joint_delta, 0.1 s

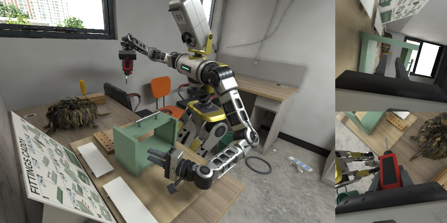R joints 80 79 -55 110 -61 89 -38, 384 -282 301, 13 53 -84, 96 -27 -2, 42. L joints -12 41 17 85 135 -67 -4, 425 354 105, 63 -78 0, 0 0 100, 24. Torso joints 355. Base. Camera 587 832 533, -38 -82 -43, -92 39 6

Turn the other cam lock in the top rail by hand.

R501500501499501501500490 L526511483483502478505500 B500500500
